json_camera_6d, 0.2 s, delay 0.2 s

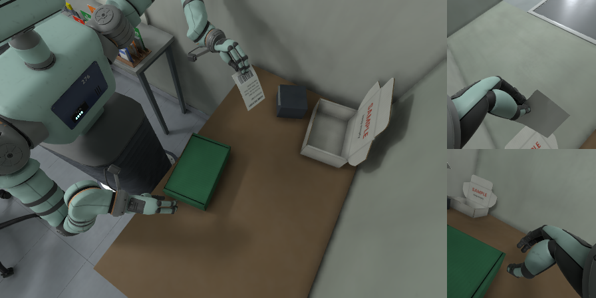R -160 149 633, 44 11 89, 86 24 -46, 34, tips 12 16 104, 18 63 105, 4 63 105. L 54 -221 625, 57 80 18, -34 3 94, 0, tips 13 -35 104, 16 -44 105, 4 -44 105. Base. Camera 1574, 1 -43 -90
{"right": {"position": [-0.160, 0.149, 0.633], "rotation": [0.262, -0.965, -0.015, 0.857, 0.240, -0.455], "gripper": 0.034, "thumb": [0.012, 0.016, 0.104], "index": [0.018, 0.063, 0.105], "middle": [0.004, 0.063, 0.105]}, "left": {"position": [0.054, -0.221, 0.625], "rotation": [-0.745, 0.600, -0.293, -0.345, 0.030, 0.938], "gripper": 0.000, "thumb": [0.013, -0.035, 0.104], "index": [0.016, -0.044, 0.105], "middle": [0.004, -0.044, 0.105]}, "base": [0.000, 0.000, 0.000]}

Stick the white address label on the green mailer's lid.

{"right": {"position": [-0.141, 0.144, 0.658], "rotation": [0.536, -0.834, -0.131, 0.743, 0.540, -0.394], "gripper": 0.034, "thumb": [0.012, 0.016, 0.104], "index": [0.017, 0.063, 0.105], "middle": [0.004, 0.063, 0.105]}, "left": {"position": [0.016, -0.177, 0.596], "rotation": [-0.915, 0.358, -0.185, -0.212, -0.038, 0.976], "gripper": 0.000, "thumb": [0.014, -0.046, 0.100], "index": [0.017, -0.035, 0.101], "middle": [0.004, -0.039, 0.103]}, "base": [0.000, 0.000, 0.000]}
